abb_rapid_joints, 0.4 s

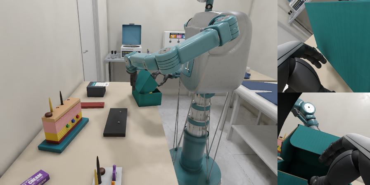R joints -37 15 -21 123 -7 9 27, 296 -67 915, 58 56 -58, 71 1 71, 36, tips 15 22 124, 21 71 125, 4 75 126. L joints 69 23 -84 86 86 -50 -32, 452 -4 908, 0 0 -100, -6 100 0, 70, tips 15 -4 125, 22 -89 125, 5 -89 125. Torso joints 369. Base. Camera 451 1059 1293, -3 -93 -37, -100 2 3
T_ROB_R: MoveAbsJ [-36.5,15.3,-21.3,122.6,-6.9,8.5,27.0], vmax, fine, tool0;
T_ROB_R: g_MoveTo 36.4;
T_ROB_R: Set_thumb [15.5,21.7,124.1];
T_ROB_R: Set_index [21.2,71.2,125.2];
T_ROB_R: Set_middle [3.6,75.1,126.1];
T_ROB_L: MoveAbsJ [69.0,23.3,-84.5,85.6,85.8,-50.4,-32.2], vmax, fine, tool0;
T_ROB_L: g_MoveTo 69.9;
T_ROB_L: Set_thumb [15.0,-4.5,124.7];
T_ROB_L: Set_index [22.4,-89.4,125.4];
T_ROB_L: Set_middle [4.6,-89.2,125.1];
Set_torso [368.6];
Set_base [0.0,0.0,0.0];

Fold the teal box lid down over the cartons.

T_ROB_R: MoveAbsJ [-30.5,19.8,-25.4,113.0,-3.5,16.9,32.0], vmax, fine, tool0;
T_ROB_R: g_MoveTo 35.0;
T_ROB_R: Set_thumb [15.5,21.8,124.1];
T_ROB_R: Set_index [21.5,71.2,125.1];
T_ROB_R: Set_middle [4.4,71.9,125.3];
T_ROB_L: MoveAbsJ [72.3,22.3,-82.3,84.7,88.1,-54.2,-31.9], vmax, fine, tool0;
T_ROB_L: g_MoveTo 70.2;
T_ROB_L: Set_thumb [14.8,-4.4,124.5];
T_ROB_L: Set_index [21.4,-89.4,125.4];
T_ROB_L: Set_middle [4.6,-89.4,125.1];
